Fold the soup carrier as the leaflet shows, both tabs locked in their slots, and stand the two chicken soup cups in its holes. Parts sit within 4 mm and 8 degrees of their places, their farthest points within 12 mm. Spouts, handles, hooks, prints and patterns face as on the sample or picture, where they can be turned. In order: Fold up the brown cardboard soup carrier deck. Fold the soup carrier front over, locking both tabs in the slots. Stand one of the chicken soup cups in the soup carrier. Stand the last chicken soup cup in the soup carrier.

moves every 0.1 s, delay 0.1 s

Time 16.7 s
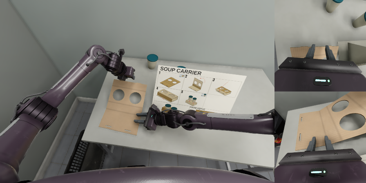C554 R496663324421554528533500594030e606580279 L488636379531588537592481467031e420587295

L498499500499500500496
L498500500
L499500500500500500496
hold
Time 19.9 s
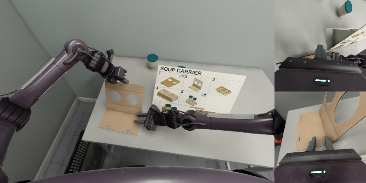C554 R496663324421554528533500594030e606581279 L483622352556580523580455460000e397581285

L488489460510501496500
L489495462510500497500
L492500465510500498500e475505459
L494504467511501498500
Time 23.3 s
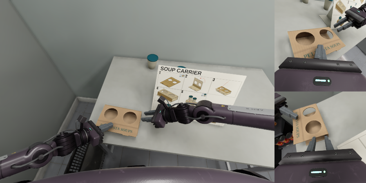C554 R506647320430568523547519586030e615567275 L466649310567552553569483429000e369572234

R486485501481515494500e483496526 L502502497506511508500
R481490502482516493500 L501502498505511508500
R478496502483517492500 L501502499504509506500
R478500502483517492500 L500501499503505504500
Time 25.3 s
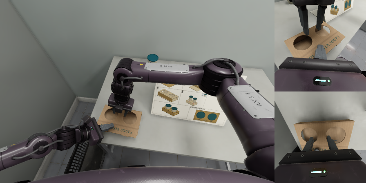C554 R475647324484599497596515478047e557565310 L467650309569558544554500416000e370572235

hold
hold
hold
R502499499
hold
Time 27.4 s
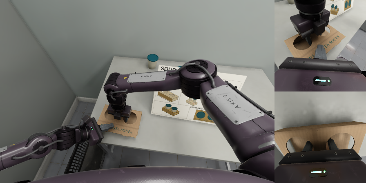C554 R476665323499600497597500477047e542565309 L467650309569558544554500416000e369572235

R501501499
hold
R501501499500500500497
hold
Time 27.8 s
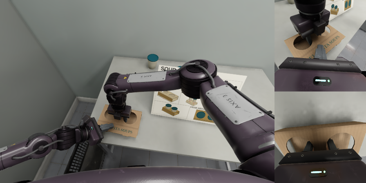C554 R476665323499600497597500477040e542565310 L467650309569558544554500416000e370572235

R501501498500500500497
hold
R501501498499500500497
hold
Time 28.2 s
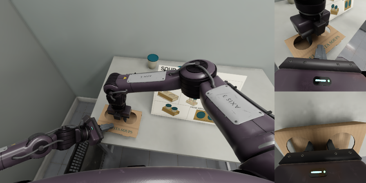C554 R476665323500600497597500477035e541565309 L467650309569558544554500416000e370572235

hold
R501503499
R501507499500500500500
R502508499499500500500
R501508499496500501500 L501500502
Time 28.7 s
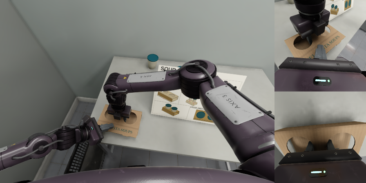C554 R475665324499600497597500477035e541566310 L467650309569558544554500416000e369572236

R501508499493500502500
R501508499493500502500 L501500503
R502508499495500501500 L501500502
R502508499497500501500
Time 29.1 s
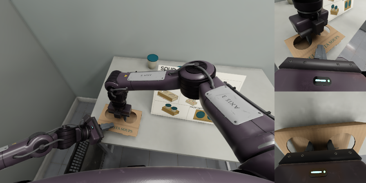C554 R475665324497599489597500477035e541566310 L467650310569557544554500416000e370573236

hold
hold
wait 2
R501508499499500500495 L500496499
L500492497499500502500
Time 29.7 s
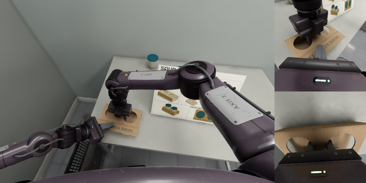C554 R475665324497599488597500477035e541566310 L467650310569558544554500416000e369572236

L501493489495501507500
R501509499500500500500 L501497482492502512500
L500501482493502512500
L499506486494501509500
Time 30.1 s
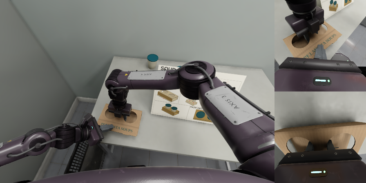C554 R475665324497599488597500477035e540566310 L466648304560571537552501415000e368569237

L500511493497500505500
L501514499499500502500
R502509498 L502514502
L502514504
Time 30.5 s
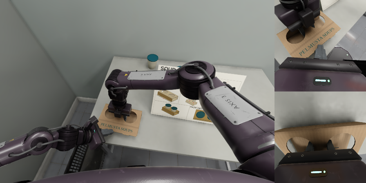C554 R475665324497599488597500477035e541566310 L466653302557574535552500415000e370573238

L503515507
L503515509
R501509497 L504512512
L504510513
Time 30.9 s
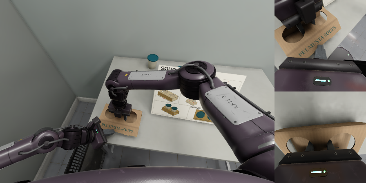C554 R475665324497599488597500477035e541566310 L467659305557575535552500415000e372579239

L504506512
L503502510
L503500507
hold
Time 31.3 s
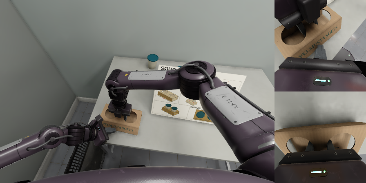C554 R475665324497599488597500477035e541566310 L468661308557575534552500414000e373581240

L502499505
hold
hold
hold
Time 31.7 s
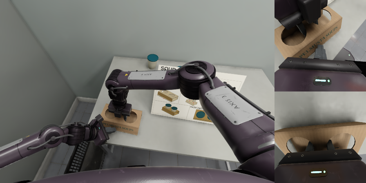C554 R475665324497599488597500477035e541566310 L468661308557575534552500414000e373581240

L503500507
L503501509
R501509497502500500500 L503501508
R501509497503500499500
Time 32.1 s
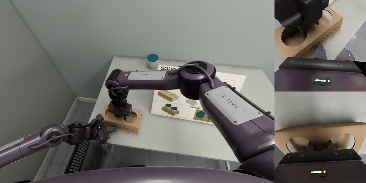C554 R475665324497599489597500477035e541566310 L468662309557575534552500415000e374583241

hold
hold
R501509497501500500500
L502499504
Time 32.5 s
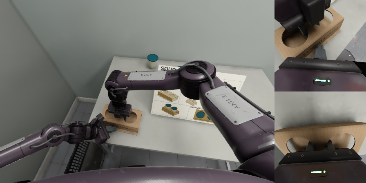C554 R475665324498600491597500477035e541566310 L468662309557575534552500415000e374583241

hold
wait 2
R501509497501500500500
R501509497503500499500
R501509497505500499500 L502500504
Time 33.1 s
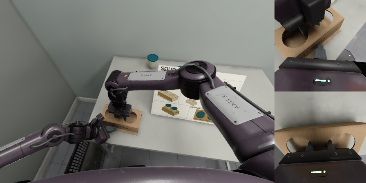C554 R475665324498600492597500477035e541566310 L468662309557575534552500415000e374583241

R501509496506500499500 L502500504
R501509496506500499500 L502500503
R501508496505500499500 L502500503
R501508496505500499500 L502500504
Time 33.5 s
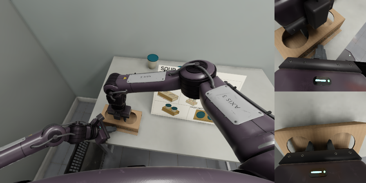C554 R475665324500600499597500477035e541566310 L468663309557575534552500415000e374583241

R501508496506500499500 L502501504
R501508496506500499500 L502501504
R501508496505500499500
L502501504
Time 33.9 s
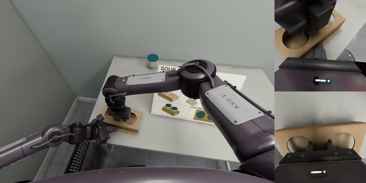C554 R476665324501600505597500477035e541565310 L468663309557575534552500414000e375583241

hold
hold
R501508496503500499513 L500499499
L498497496
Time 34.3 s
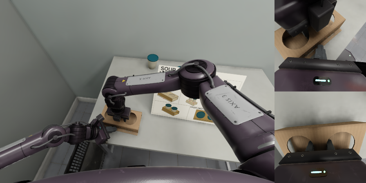C554 R475665323501600505597500477035e541565310 L468663308557575535552500415000e374583240

R501505498 L495492495
R502502501 L492488495
R503497501 L488484496501500499500
R503491501501500500500 L483480497501499498500
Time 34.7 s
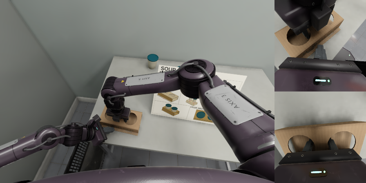C554 R476664323502600507597500477048e541565309 L463657306557574536553500415000e371576238

R502480499 L477476497502498497500
R501473497 L471474498503498496500
R500470496e501480503 L468474498504497495500
R500468496e498471503 L468473499504497495500
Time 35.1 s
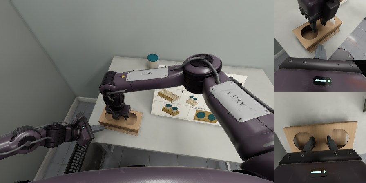C554 R476654322502600507597500477048e543558311 L451647306560569540556501417000e366555234

R501464497e497462503 L468473499503497495500
R501462497e498461500 L470475499503497495500
R501470497e496466498 L478481498503498496500
R501480497e495474497 L486487499502499498500
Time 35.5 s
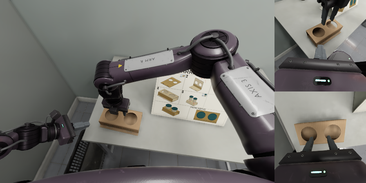C554 R476639322502600508597500477048e543542311 L439637306563563546559500419000e368535232

R501490498 L493494499501499499500
hold
R501500499
hold
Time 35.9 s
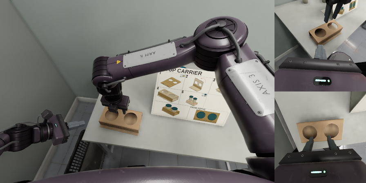C554 R476636321502600507597500477048e542539310 L437635306563562547559500420000e368532232

hold
hold
L502500499
R501500498 L503500499
hold
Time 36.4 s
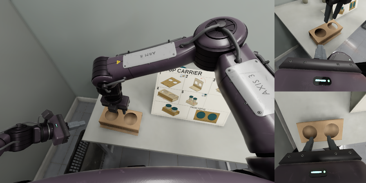C554 R475636321502600507597500477048e542539311 L437635306563562547559500420000e368533232

R501500499
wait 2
B503499503
B511498512
B522496524
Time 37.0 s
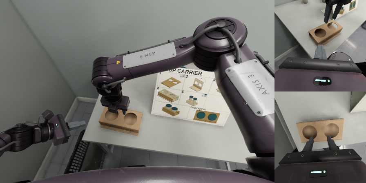C554 R475636322502600508597500477048e542539312 L437635307563562547559500420000e368533233

B532494534
B539493542
B542493545
B542493545
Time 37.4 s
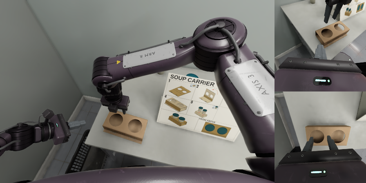C554 R475637322502600507597500477048e542539310 L437635306563562547559500420000e367533232

B538493541
B530495533
B520497522
B508498510
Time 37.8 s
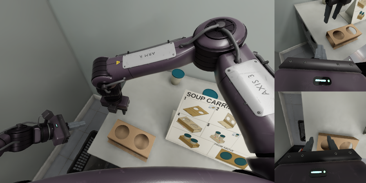C554 R475637320502600507597500477048e542539309 L437635305563562547559500420000e368532231

hold
hold
hold
hold
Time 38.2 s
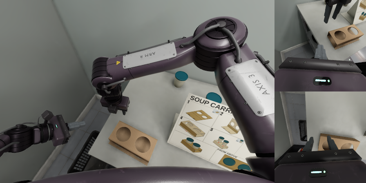C554 R475636321502600508597500477048e542539311 L437635306563562547559500420000e368533233

hold
hold
hold
hold
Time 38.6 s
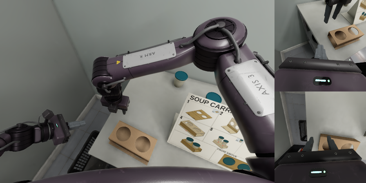C554 R475637321502600507597500477048e542539310 L437635306563562547559500420000e368533232

hold
R508499505501502498500e499494499
R517499514502505496500e499488498
R528499524504508494500e502487498
